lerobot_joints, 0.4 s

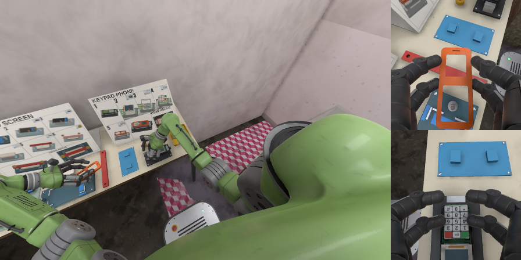R joints -13 -11 60 54 76 -111 54, 494 66 60, 0 66 -75, 100 1 0, 24, tips 18 -21 131, 18 20 131, -18 22 131, -18 -22 131. L joints 39 2 57 47 111 -153 62, 509 330 110, 24 -65 -72, -94 -34 0, 37, tips 18 27 147, 18 -27 147, -18 -29 147, -18 29 147. Torso joints 699. Base. Camera 99 -31 716, 52 -26 -81, -45 -89 0
{"right_j1.pos": -13.3, "right_j2.pos": -11.1, "right_j3.pos": 60.2, "right_j4.pos": 53.9, "right_j5.pos": 76.0, "right_j6.pos": -111.3, "right_j7.pos": 54.2, "right_grip.pos": 19, "right_thumb_x.pos": 18.4, "right_thumb_y.pos": -20.5, "right_thumb_z.pos": 130.6, "right_index_x.pos": 18.4, "right_index_y.pos": 19.6, "right_index_z.pos": 130.7, "right_middle_x.pos": -18.4, "right_middle_y.pos": 21.6, "right_middle_z.pos": 131.1, "right_ring_x.pos": -18.4, "right_ring_y.pos": -21.6, "right_ring_z.pos": 131.1, "left_j1.pos": 38.8, "left_j2.pos": 2.0, "left_j3.pos": 56.9, "left_j4.pos": 47.5, "left_j5.pos": 110.8, "left_j6.pos": -153.1, "left_j7.pos": 62.3, "left_grip.pos": 30, "left_thumb_x.pos": 18.4, "left_thumb_y.pos": 26.8, "left_thumb_z.pos": 146.8, "left_index_x.pos": 18.4, "left_index_y.pos": -26.7, "left_index_z.pos": 146.7, "left_middle_x.pos": -18.4, "left_middle_y.pos": -28.7, "left_middle_z.pos": 146.8, "left_ring_x.pos": -18.4, "left_ring_y.pos": 28.7, "left_ring_z.pos": 146.8, "t1.pos": 698.8, "forward.pos": 0.0, "left.pos": 0.0, "turn_left.pos": 0.0}

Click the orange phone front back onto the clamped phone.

{"right_j1.pos": -13.2, "right_j2.pos": -10.9, "right_j3.pos": 59.6, "right_j4.pos": 53.8, "right_j5.pos": 75.7, "right_j6.pos": -110.8, "right_j7.pos": 53.5, "right_grip.pos": 20, "right_thumb_x.pos": 18.4, "right_thumb_y.pos": -20.5, "right_thumb_z.pos": 130.6, "right_index_x.pos": 18.4, "right_index_y.pos": 20.5, "right_index_z.pos": 130.1, "right_middle_x.pos": -18.4, "right_middle_y.pos": 11.6, "right_middle_z.pos": 127.0, "right_ring_x.pos": -18.4, "right_ring_y.pos": -11.6, "right_ring_z.pos": 126.9, "left_j1.pos": 38.8, "left_j2.pos": 2.2, "left_j3.pos": 56.7, "left_j4.pos": 47.4, "left_j5.pos": 110.7, "left_j6.pos": -153.0, "left_j7.pos": 62.2, "left_grip.pos": 30, "left_thumb_x.pos": 18.4, "left_thumb_y.pos": 27.1, "left_thumb_z.pos": 146.6, "left_index_x.pos": 18.4, "left_index_y.pos": -26.5, "left_index_z.pos": 146.7, "left_middle_x.pos": -18.4, "left_middle_y.pos": 9.3, "left_middle_z.pos": 130.8, "left_ring_x.pos": -18.4, "left_ring_y.pos": -9.2, "left_ring_z.pos": 130.8, "t1.pos": 698.7, "forward.pos": -0.1, "left.pos": 0.1, "turn_left.pos": 0.0}
